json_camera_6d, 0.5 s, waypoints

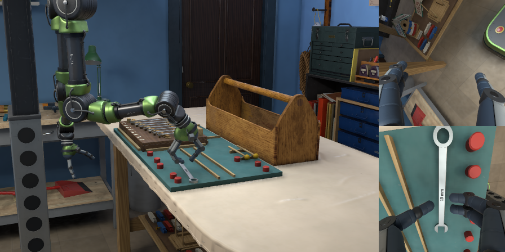R -12 134 1674, 0 97 23, -94 8 -34, 25, tips 0 -22 129, 12 21 130, -12 21 131. L -572 218 2440, 49 77 41, -52 64 -57, 126, tips 0 75 145, 12 -74 147, -12 -74 147. Base. Camera 1528, 0 -97 -23
{"right": {"position": [-0.012, 0.134, 1.674], "rotation": [0.350, 0.219, -0.911, -0.937, 0.084, -0.339], "gripper": 0.025, "thumb": [0.000, -0.022, 0.129], "index": [0.012, 0.021, 0.130], "middle": [-0.012, 0.021, 0.131]}, "left": {"position": [-0.572, 0.218, 2.440], "rotation": [0.698, -0.071, -0.712, -0.517, 0.638, -0.570], "gripper": 0.126, "thumb": [0.000, 0.075, 0.145], "index": [0.012, -0.074, 0.147], "middle": [-0.012, -0.074, 0.147]}, "base": [0.000, 0.000, 0.000]}

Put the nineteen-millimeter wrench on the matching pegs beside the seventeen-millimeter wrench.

{"right": {"position": [-0.011, 0.169, 1.682], "rotation": [0.241, 0.222, -0.945, -0.970, 0.061, -0.234], "gripper": 0.025, "thumb": [0.000, -0.022, 0.129], "index": [0.012, 0.021, 0.130], "middle": [-0.012, 0.021, 0.130]}, "left": {"position": [-0.572, 0.218, 2.440], "rotation": [0.698, -0.072, -0.712, -0.517, 0.638, -0.571], "gripper": 0.126, "thumb": [0.000, 0.075, 0.145], "index": [0.012, -0.074, 0.147], "middle": [-0.012, -0.074, 0.147]}, "base": [0.000, 0.000, 0.000]}
